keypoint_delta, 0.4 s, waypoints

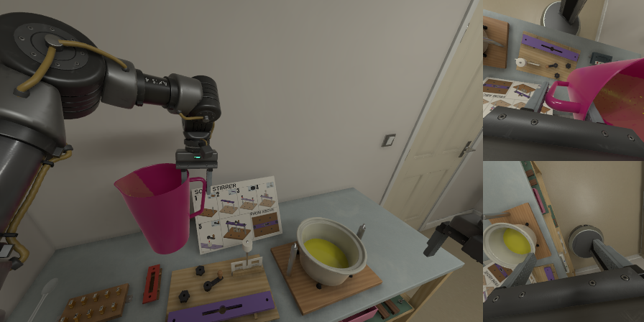R 446 369 209, 0 100 0, 20 0 -98, 110. L -132 316 428, -6 97 -23, -96 -12 -25, 55. Base. Head 11 27. Camera 755, 0 45 89, 100 0 0

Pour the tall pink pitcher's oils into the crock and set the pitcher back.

R500500500 L501499500507501502489500497
